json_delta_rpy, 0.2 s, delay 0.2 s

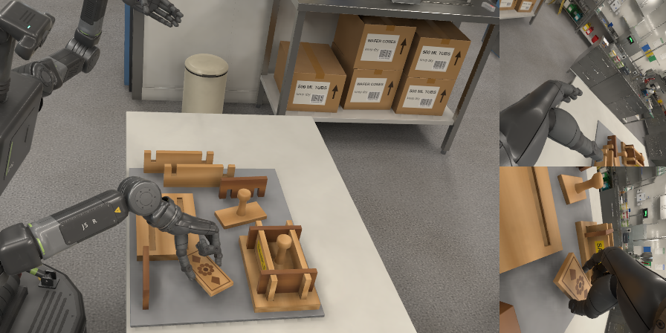R 637 -320 934, 38 -40 -83, 73 68 0, 35, tips 14 12 124, 15 80 125, 6 44 69, -10 40 61, -21 39 55. L 410 412 1176, 61 -77 -19, -72 -63 28, 96, tips 15 12 123, 21 -106 124, 4 -106 125, -13 -107 122, -28 -104 102. Base. Camera 653 -1154 1808, 4 81 -58, 99 5 14

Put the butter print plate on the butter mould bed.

{"right": {"position": {"x": -25.2, "y": 37.1, "z": 2.4}, "rotation": {"roll": -0.1, "pitch": 0.0, "yaw": -6.7}, "grip": 0.21, "middle": {"middle_x": 0.0, "middle_y": 0.1, "middle_z": -2.4}, "ring": {"ring_x": 0.1, "ring_y": 0.4, "ring_z": -1.3}, "little": {"little_x": -0.4, "little_y": 1.0, "little_z": -1.1}}, "left": {"position": {"x": 0.1, "y": 0.3, "z": -0.1}}}
